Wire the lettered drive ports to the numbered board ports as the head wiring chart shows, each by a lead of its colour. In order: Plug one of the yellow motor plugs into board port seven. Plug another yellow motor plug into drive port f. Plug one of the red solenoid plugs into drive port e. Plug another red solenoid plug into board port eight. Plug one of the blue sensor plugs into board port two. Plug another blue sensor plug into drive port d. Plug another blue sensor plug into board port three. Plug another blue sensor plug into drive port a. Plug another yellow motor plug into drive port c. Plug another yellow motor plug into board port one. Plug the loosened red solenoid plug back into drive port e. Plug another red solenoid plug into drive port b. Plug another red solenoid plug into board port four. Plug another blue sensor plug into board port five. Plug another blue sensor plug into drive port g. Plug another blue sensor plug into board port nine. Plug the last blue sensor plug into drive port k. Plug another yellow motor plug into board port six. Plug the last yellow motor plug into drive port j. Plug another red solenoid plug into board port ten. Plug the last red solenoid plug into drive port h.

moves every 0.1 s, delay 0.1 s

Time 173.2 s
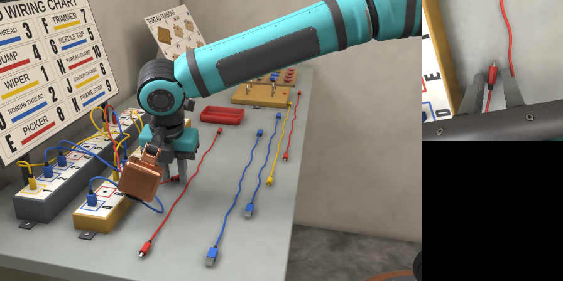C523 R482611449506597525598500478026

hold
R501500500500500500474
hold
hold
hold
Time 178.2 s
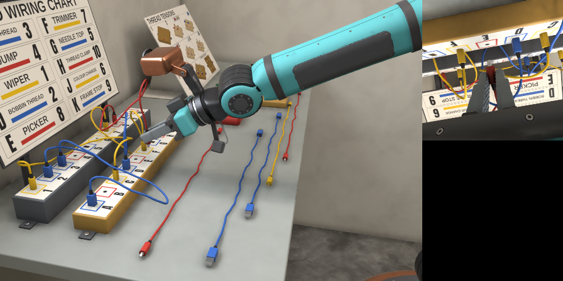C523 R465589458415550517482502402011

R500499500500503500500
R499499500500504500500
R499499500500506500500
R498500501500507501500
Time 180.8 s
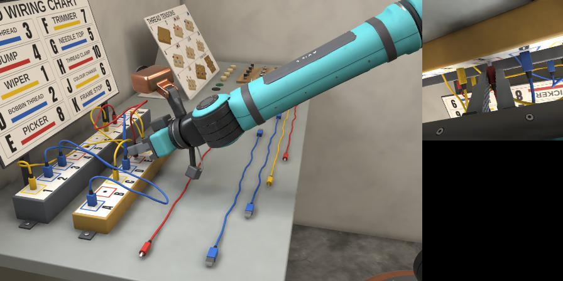C523 R458597460420545540455500411011

R501510500
R501511500
hold
hold
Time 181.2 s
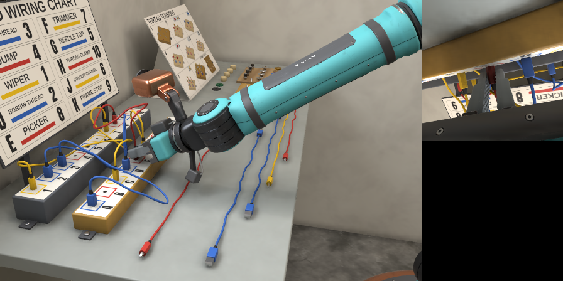C523 R458599460420544540455500411011

R501502500
R501499500
R501498500
hold
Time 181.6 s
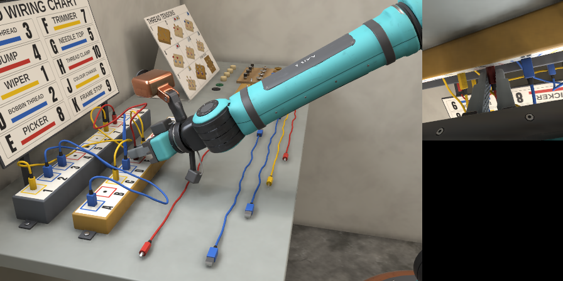C523 R458599460420545540455500411011

hold
hold
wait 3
R501497500
hold
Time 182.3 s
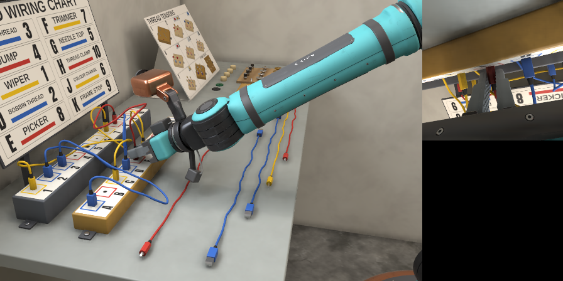C523 R458599460420545540455500411011

R502497500500500500500
hold
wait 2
R502497500500500500517
hold
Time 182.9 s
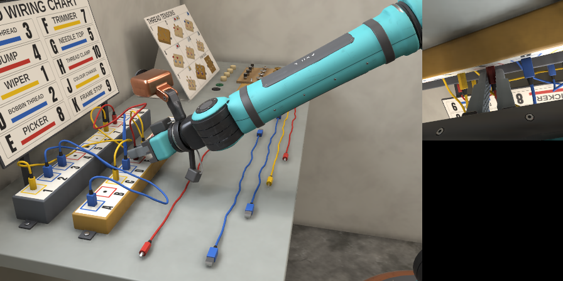C523 R458599460421546540455500411012

hold
hold
R504496498
R511489494
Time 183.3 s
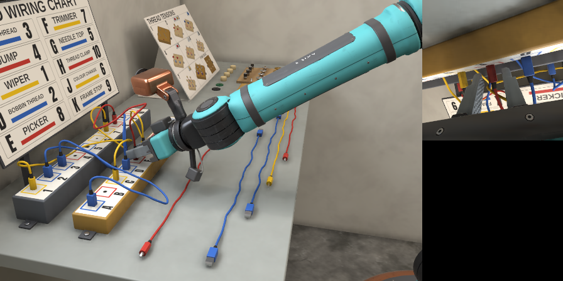C523 R458599460421546540455500411028

R522480489499502499493
R533472483498504496500
R540469479496508493500
R542470474493513488500
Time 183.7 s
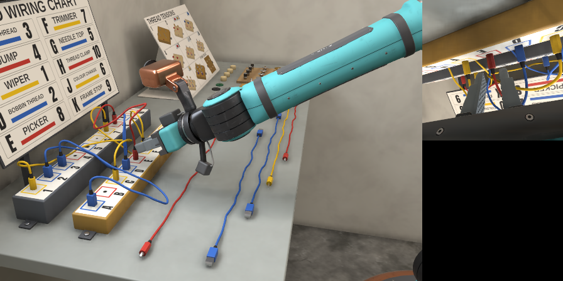C523 R467591455424549542451500413021

R541474472490517484500
R537480468486520480500
R533485464481524477500
R527490461477527476500
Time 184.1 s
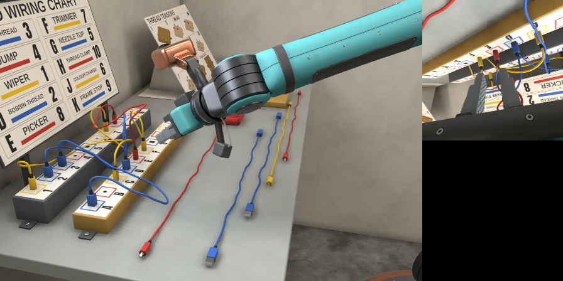C523 R480583445445568548433499426021

R520494459475528476500
R514498459473528478500
R508501459471528480500
R503504460469528483500
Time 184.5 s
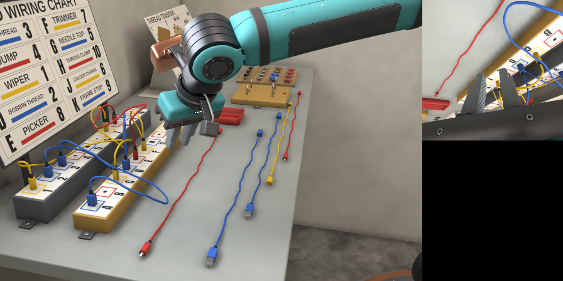C523 R485582431479591535413499451021

R498506461468528485500
R494509460466528488500
R491512460465529491500
R489515460465528494500
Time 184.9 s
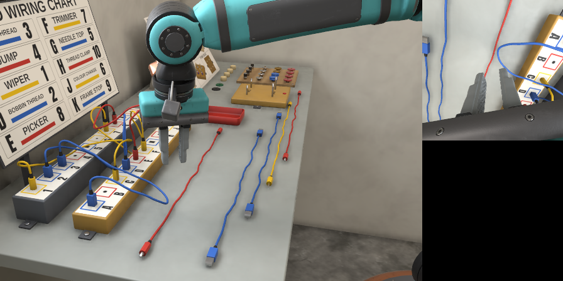C523 R483585417498600501402498482021

R487518460465528496500
R487519462468526499500
R487521465471523501500
R489521471477519502500
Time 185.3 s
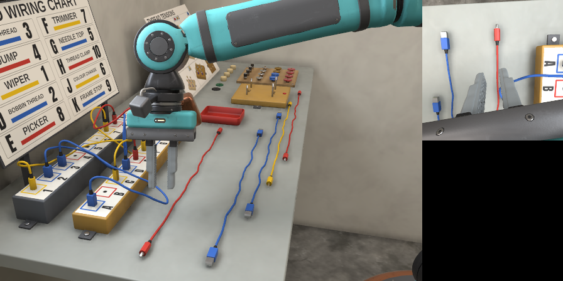C523 R479592404495593465401499513021

R491521477483514502500
R494516485490509502500
hold
hold
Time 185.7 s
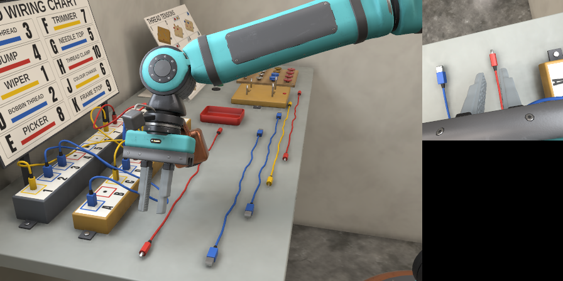C523 R476598398488587452403500525021

hold
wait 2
R501500501
hold
R501500501
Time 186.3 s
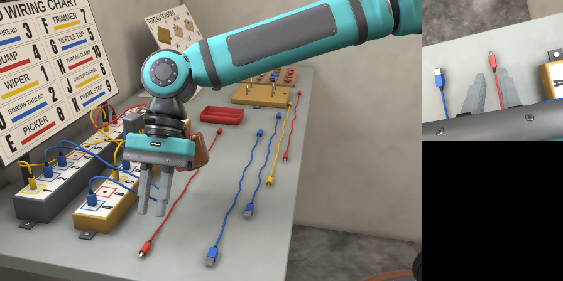C523 R476598398487587452403500525021

hold
hold
R500504495
R498509490
R497516485
